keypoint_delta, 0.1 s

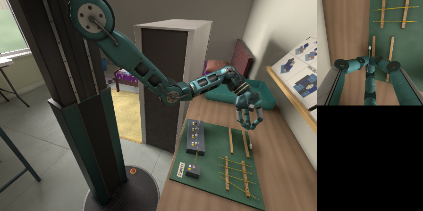R 397 419 478, 26 92 -29, -61 39 69, 0, tips 0 -11 153, 4 2 152, -3 2 152. Base. Camera 572, 1 55 83, 100 -2 0

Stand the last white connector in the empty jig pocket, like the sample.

R500496500t500507497i490494493m509496495 B500500500
